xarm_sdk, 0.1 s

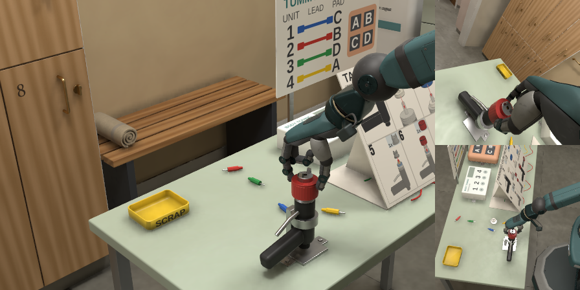R 471 164 158, 0 0 -100, 94 34 0, 26, tips 14 19 125, 15 76 125, 6 43 70. Camera -244 815 704, 75 -49 -44, -57 -82 -5
arm.set_servo_cartesian([471.5, 164.4, 158.3, 179.9, 0.0, 109.8])
arm.set_gripper_position(227)
arm.move_thumb(14.0, 18.8, 124.6)
arm.move_index(14.8, 75.7, 125.3)
arm.move_middle(6.3, 43.2, 70.3)

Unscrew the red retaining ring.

arm.set_servo_cartesian([471.5, 164.3, 158.1, 180.0, 0.1, 109.7])
arm.set_gripper_position(85)
arm.move_thumb(7.5, 34.3, 122.6)
arm.move_index(22.4, 62.2, 122.8)
arm.move_middle(6.3, 43.2, 69.7)
